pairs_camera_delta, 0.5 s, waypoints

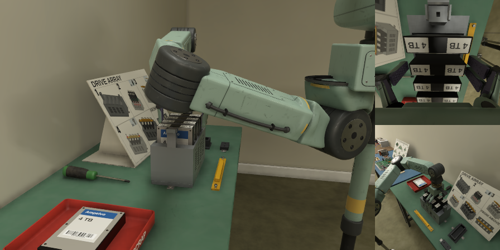R -15 -2 928, -1 96 27, 98 7 -18, 120. Base. Camera 385, 1 -96 -27

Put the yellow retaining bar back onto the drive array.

position x=+1 y=-49 z=-14 rotation rx=-0.5 ry=+0.2 rz=-0.6
